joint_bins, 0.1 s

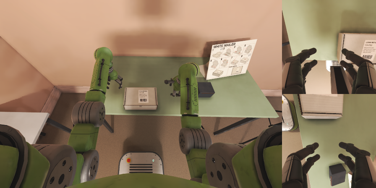R joints 4 -22 81 52 41 -118 36, 544 -227 179, 26 0 -97, 97 0 26, 53, tips 19 -34 147, 18 34 146, -18 34 147, -18 -34 147. L joints -1 5 78 19 46 -127 136, 575 189 184, 0 -1 -100, 0 -100 1, 66, tips 19 41 147, 18 -41 147, -18 -41 147, -18 40 146. Torso joints 755. Base. Head 0 57. Camera 104 0 808, 54 0 -84, 0 -100 0

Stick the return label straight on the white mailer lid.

128 128 128 128 128 127 128 107 128 128 128 128 128 128 128 128 128 128 128 128 129 129 128 128 129 127 128 134 128 128 128 128 128 128 128 128 128 128 128 128 127 128 128 128 128 128
